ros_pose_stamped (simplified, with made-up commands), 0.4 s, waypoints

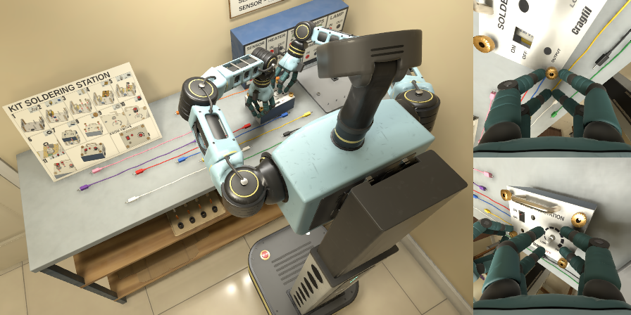R 530 -140 93, -14 48 -87, 25 -83 -50, 23, tips 19 -19 131, 19 20 131, -19 20 131, -19 -19 131. L 465 -16 87, -5 8 -100, -85 -53 0, 17, tips 19 17 131, 19 -16 131, -19 -8 131, -19 8 131. Base. Camera -211 353 963, 51 -20 -84, -43 -90 -5
right_pose: {position: {x: 0.5296, y: -0.1402, z: 0.0933}, orientation: {x: -0.956, y: -0.140, z: 0.036, w: 0.256}}
right_gripper: {position: 0.0228}
right_thumb: {thumb_x: 0.0185, thumb_y: -0.0193, thumb_z: 0.1314}
right_index: {index_x: 0.0186, index_y: 0.0197, index_z: 0.1312}
right_middle: {middle_x: -0.0186, middle_y: 0.0198, middle_z: 0.1310}
right_ring: {ring_x: -0.0186, ring_y: -0.0193, ring_z: 0.1312}
left_pose: {position: {x: 0.4647, y: -0.0162, z: 0.0871}, orientation: {x: -0.875, y: 0.482, z: 0.039, w: 0.024}}
left_gripper: {position: 0.0172}
left_thumb: {thumb_x: 0.0185, thumb_y: 0.0169, thumb_z: 0.1309}
left_index: {index_x: 0.0186, index_y: -0.0165, index_z: 0.1314}
left_middle: {middle_x: -0.0186, middle_y: -0.0080, middle_z: 0.1312}
left_ring: {ring_x: -0.0186, ring_y: 0.0079, ring_z: 0.1311}
base: {forward: 0.0000, left: 0.0000, turn_left: 0.000}

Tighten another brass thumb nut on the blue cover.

right_pose: {position: {x: 0.5293, y: -0.1405, z: 0.0796}, orientation: {x: -0.954, y: -0.145, z: 0.039, w: 0.258}}
right_gripper: {position: 0.0441}
right_index: {index_x: 0.0186, index_y: 0.0420, index_z: 0.1341}
right_middle: {middle_x: -0.0186, middle_y: 0.0465, middle_z: 0.1340}
right_ring: {ring_x: -0.0186, ring_y: -0.0188, ring_z: 0.1313}
left_pose: {position: {x: 0.4684, y: -0.0156, z: 0.0848}, orientation: {x: -0.837, y: 0.546, z: 0.037, w: 0.026}}
left_gripper: {position: 0.0000}
left_thumb: {thumb_x: 0.0185, thumb_y: -0.0084, thumb_z: 0.1171}
left_index: {index_x: 0.0186, index_y: 0.0221, index_z: 0.1067}
left_middle: {middle_x: -0.0186, middle_y: 0.0268, middle_z: 0.1049}
left_ring: {ring_x: -0.0186, ring_y: -0.0269, ring_z: 0.1047}
base: {forward: -0.0001, left: 0.0005, turn_left: 0.000}
